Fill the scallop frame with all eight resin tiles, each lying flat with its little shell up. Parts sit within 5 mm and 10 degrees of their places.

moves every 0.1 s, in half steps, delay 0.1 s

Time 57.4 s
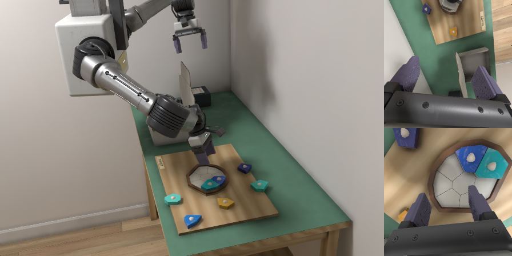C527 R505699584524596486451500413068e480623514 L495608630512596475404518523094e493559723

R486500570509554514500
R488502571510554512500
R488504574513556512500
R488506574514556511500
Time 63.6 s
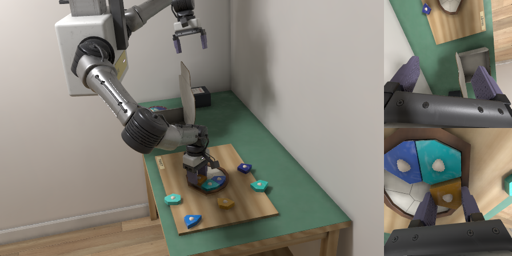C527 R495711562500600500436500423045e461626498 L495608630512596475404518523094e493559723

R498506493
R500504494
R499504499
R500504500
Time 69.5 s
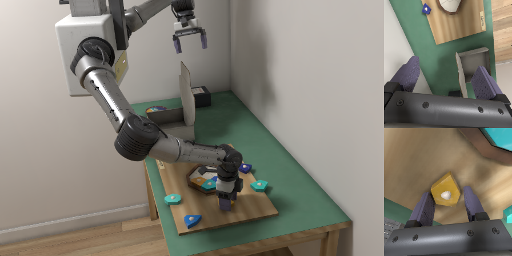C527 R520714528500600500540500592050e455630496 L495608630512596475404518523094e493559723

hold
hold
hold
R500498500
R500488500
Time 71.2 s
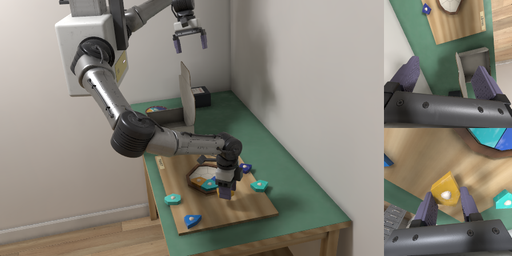C527 R519702530500600500532500595042e453624492 L495608630512596475404518523094e493559723

R474488542500452500500
R471492547500448500500e503492500
R471494547500446500500e507492501
R473494546500446500500
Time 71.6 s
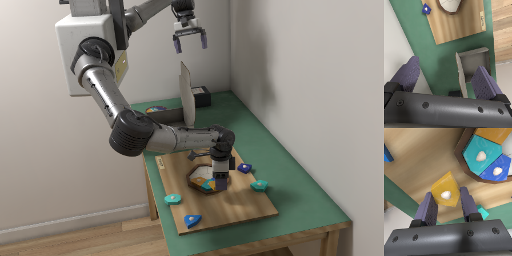C527 R513700539500600500494500600042e453623492 L495608630512596475404518523094e493559723

R470496546500446500500
R470498546500448500500
R473500546500448500500
R473500546500448500500
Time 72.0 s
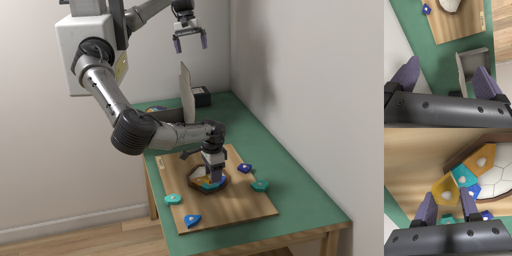C527 R507699550501600500454500589042e455624493 L495608630512596475404518523094e493559723

R471502545500448500500
R471504545500446500500
R471506547500446500500
R471506547499448501500e523504516
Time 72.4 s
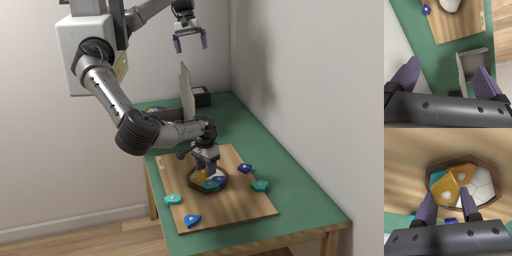C527 R502700559501600500426501567042e458626496 L495608630512596475404518523094e493559723

R473508546500448500500e524502518
R473510543500448500500
R471512545500450500500
R475518537501458501500
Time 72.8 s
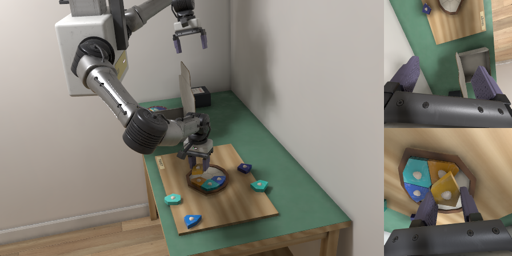C527 R496702569501600500405501533042e463627500 L495608630512596475404518523094e493559723

R484522526500470500500
R492522512500484500500
R499518504
R501510499
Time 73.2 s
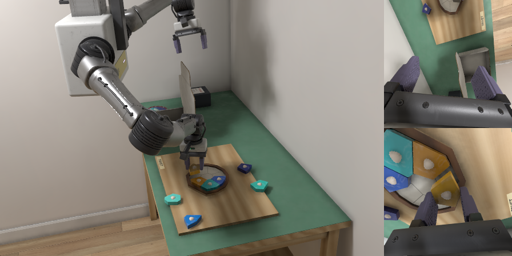C527 R493707574501600500401501514042e465630503 L495608630512596475404518523094e493559723

hold
R500500500
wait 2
R500502500
R501506501499500501500
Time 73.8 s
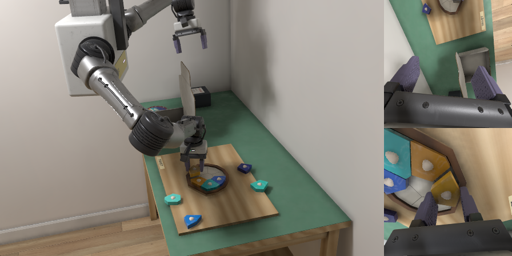C527 R493707574501600500401501514042e465631503 L495608630512596475404518523094e493559723

R501508501
R500510500
R499510499
R499510501
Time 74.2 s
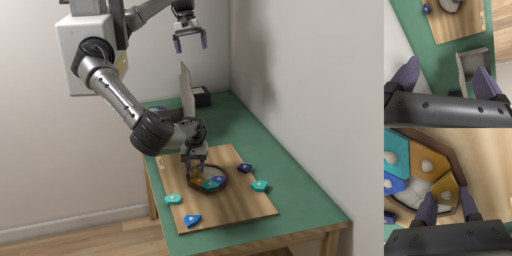C527 R493709574500600500401500514042e465632504 L495608630512596475404518523094e493559723

R499510501
R500510500
R497508497
R496506496
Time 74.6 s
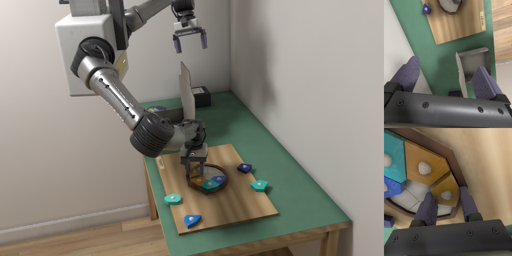C527 R492712574500600500401500514042e465633504 L495608630512596475404518523094e493559723

R497506497
R499506499
hold
hold
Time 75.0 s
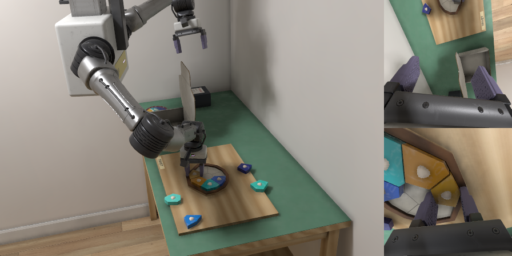C527 R492712574500600500401500514042e465633504 L495608630512596475404518523094e493559723

R500502500500500500510
R500502500500500500506
hold
hold
R500488500
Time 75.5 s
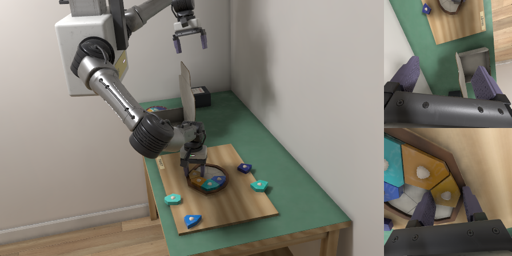C527 R492713573500600500401500514048e465633504 L495608630512596475404518523094e493559723

R499468501
R513456501494504500520
R535454503487510502500
R564460511476518505500
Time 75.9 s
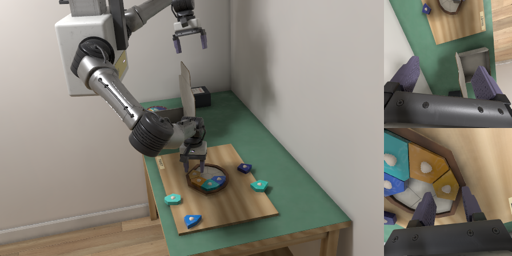C527 R494706573500600497401500516049e467630505 L495608630512596475404518523094e493559723

R589470513465526508500e580488576
R604478516459530511500
R608482514458530512500
R602488514459530517500
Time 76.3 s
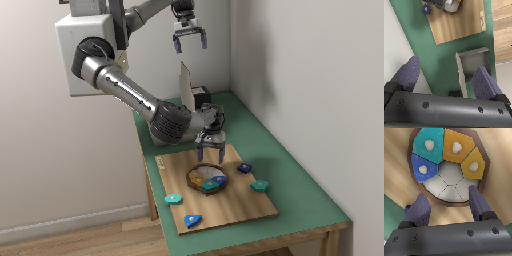C527 R514699576489595472406500535068e485628523 L495608630513596475404518523094e493559723

R595492516462528516500
R585500515466524515500
R568514512473520513500
R548522507482514510500
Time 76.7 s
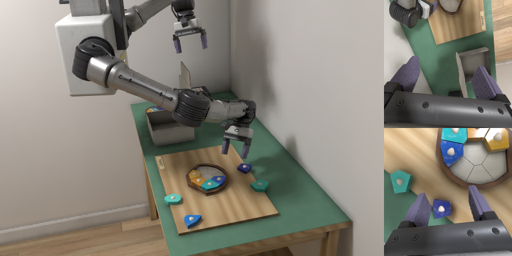C527 R535699579468581451417500555068e496630549 L495608630513596475404518523094e493559723

R523516502490506504500
R507506498497502500500
hold
hold
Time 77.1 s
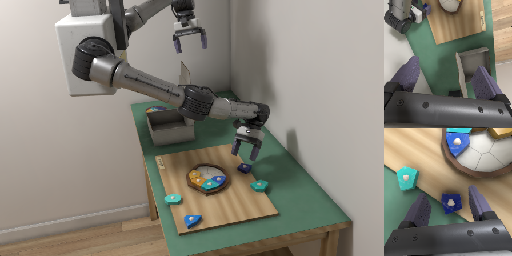C527 R538701579464578449419500558068e497631556 L495608630512596475404518523094e493559723

hold
hold
R499502499
hold
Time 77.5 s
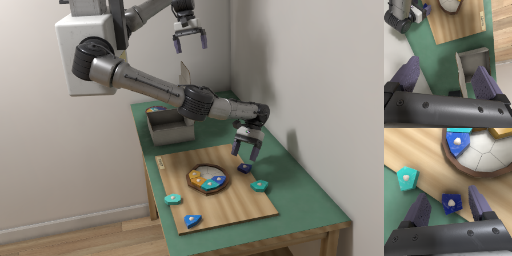C527 R538701579464578449418500558068e497632556 L495608630512596475404518523094e493559723

hold
R497526494500498500493
R494548492500496500491
R494548494
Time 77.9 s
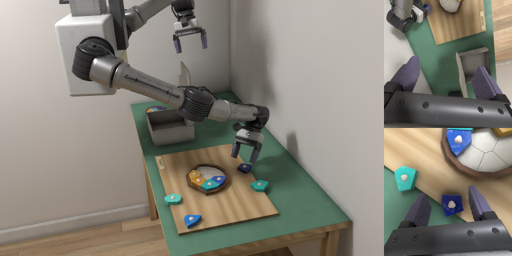C527 R538706578465578449418500557065e496634557 L495608630512596475404518523094e493559723

R500532500501500499491
R500520500
R500512500
hold
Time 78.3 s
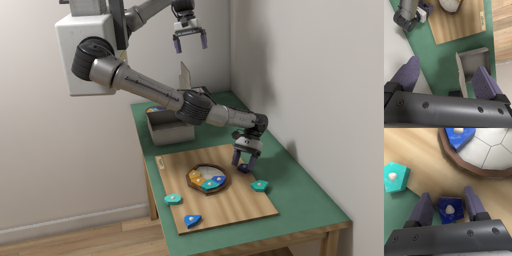C527 R537712578465579449418500557056e495637559 L495608630512596475404518523094e493559723

hold
R500500500500500500481
hold
R500500500
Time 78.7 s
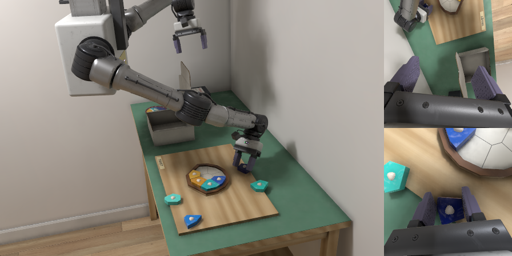C527 R537712578465579449418500557046e495637560 L495608630512596475404518523094e493559723

hold
R500498500
R500488500
R501474499e508480486
R501454499e512466476
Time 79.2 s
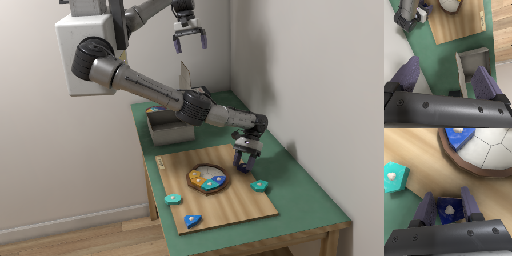C527 R537710578465579449418500557046e495635558 L495608630512596475404518523094e493559723

R501444499e511464471
R500462500e505480483
R499486501
hold
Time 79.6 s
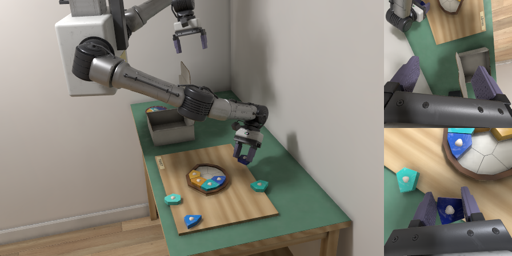C527 R537701578465579449418500557046e497631554 L495608630512596475404518523094e493559723

R500500500
hold
hold
R490490493500488500500
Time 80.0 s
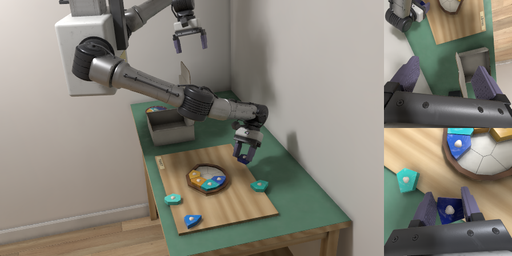C527 R537701578465579449418500557046e497631554 L495608630512596475404518523094e493559723

R477482486500476500500
R465484475499464501500
R455490471500454503500
R450496472501448501500
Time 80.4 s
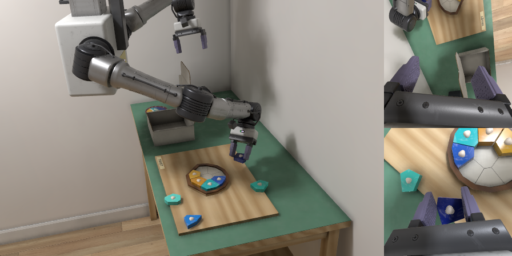C527 R530698574480579442406500533046e495627542 L495608630512596475404518523094e493559723

R451502470500448500500
R451508473500448500500
R453510474499450501500
R461516480499460501500e488490469
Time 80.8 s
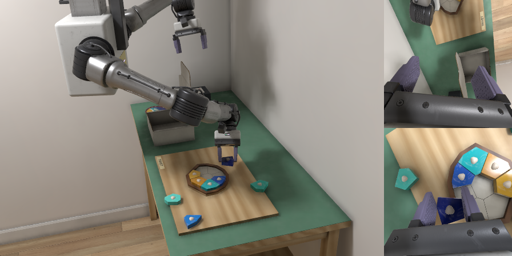C527 R519699568504578438400500494046e490624530 L495608630512596475404518523094e493559723

R473522485500472500500
R487522493500486500500
R496520499
R500512500
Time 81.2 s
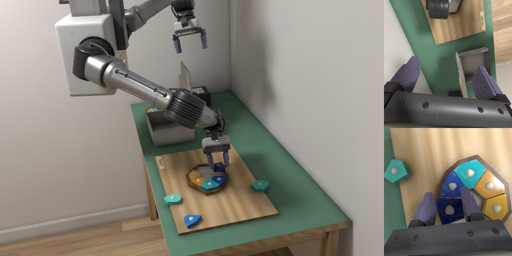C527 R516704566512578439402500481046e489625528 L495608630512596475404518523094e493559723

hold
hold
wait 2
R501498501
hold
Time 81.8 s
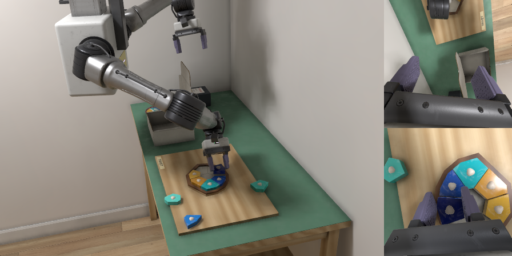C527 R516704566512578439402500481046e489625528 L495608630512596475404518523094e493559723

hold
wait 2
R499504499
R499508499
R499510499
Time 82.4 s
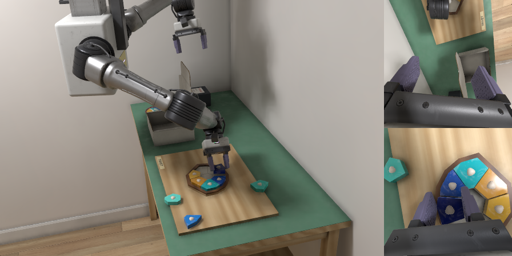C527 R516705566512578439402500481046e489625528 L495608630512596475404518523094e493559723

R499510501503498500500
R499512501
R500512500500500500500
R500510500
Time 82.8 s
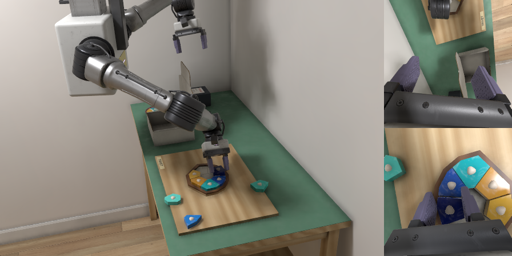C527 R515707566512579440402500480046e488627528 L495608630512596475404518523094e493559723

R503508500
R506506497
R504504498
R503506500
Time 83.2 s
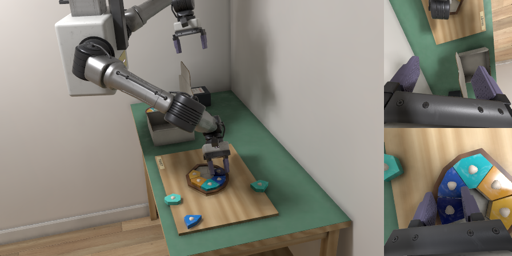C527 R516709566512579439402500481046e488628529 L495608630512596475404518523094e493559723

hold
hold
hold
R500500500500500500510
R500500500500500500505
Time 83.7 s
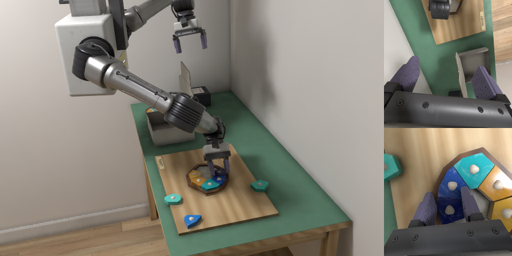C527 R516710566512579439402500481046e488628529 L495608630512596475404518523094e493559723

hold
hold
R500488500
R500468500
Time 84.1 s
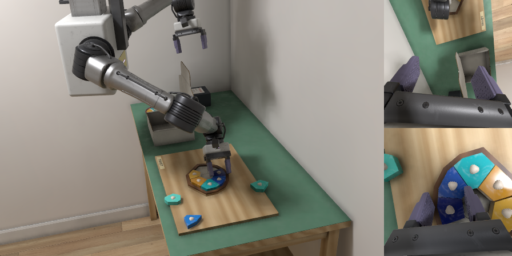C527 R516709566512579439402500481051e488628529 L495608630512596475404518523094e493559723

R495458487500506500517
R485460464500514500500
R470468436500524500500
R458474408503534500500e456476425
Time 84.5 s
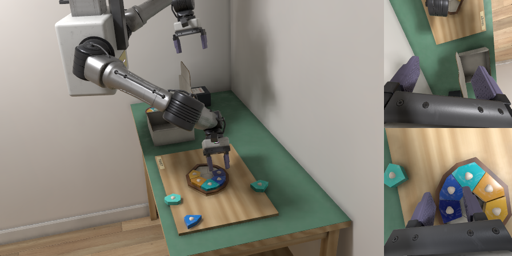C527 R513700558506579439400500491051e485623520 L495608630512596475404518523094e493559723

R451482392503542500500e443474415
R451488389501542501500e436480420
R451492392501542501500e429484424
R448496392501544499500e426482430
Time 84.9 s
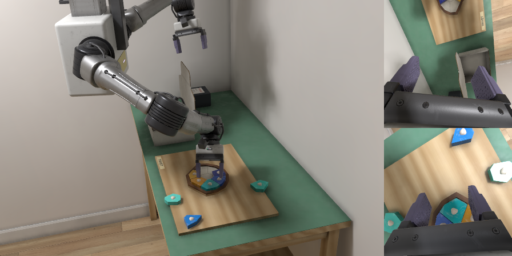C527 R503697538489580441402500518068e470618502 L495608630512596475404518523094e493559723

R449500394501542499500e423482435
R451504392501542501500e428480445
R455512405501538501500e438484458
R467522427501528499500e456498474
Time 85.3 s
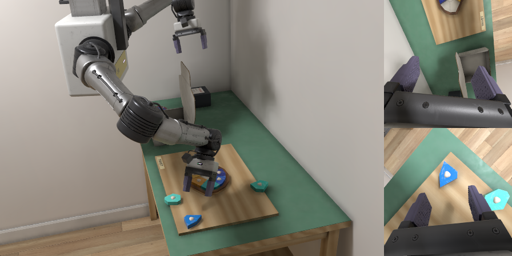C527 R491698514471581449413500549068e455614491 L495608630512596475404518523094e493559723

R481522457500518500500
R493510485
hold
hold
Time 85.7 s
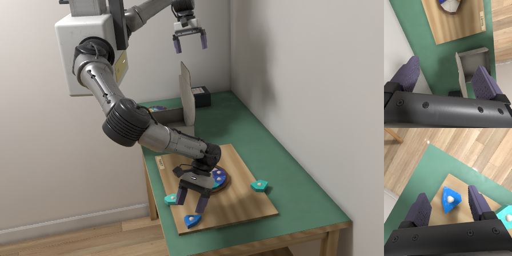C527 R488701507466581452419500558068e451614489 L495608630512596475404518523094e493559723

R500500500
R497512497500498500493
R494536494500498497500
R494546494499498499491
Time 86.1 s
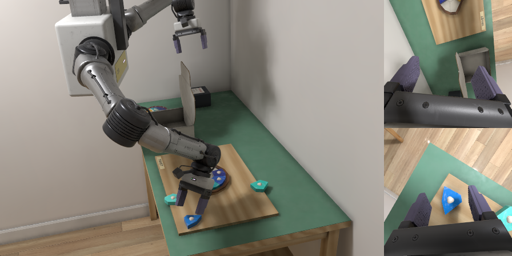C527 R487705506467581452418500557067e452616489 L495608630512596475404518523094e493559723

R497538497
R500526500500500500497
R500516500
R500508500
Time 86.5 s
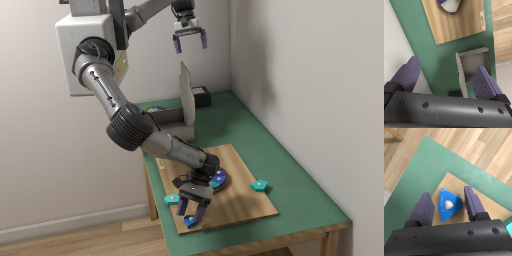C527 R486711506467581451418500557056e453619491 L495608630512596475404518523094e493559723

hold
hold
R500500500500500500481
hold
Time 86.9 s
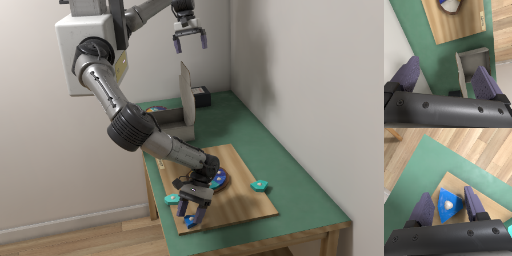C527 R487711506467581451418500557045e453619491 L495608630512596475404518523094e493559723

hold
hold
R500498500
R500488500
R500474500
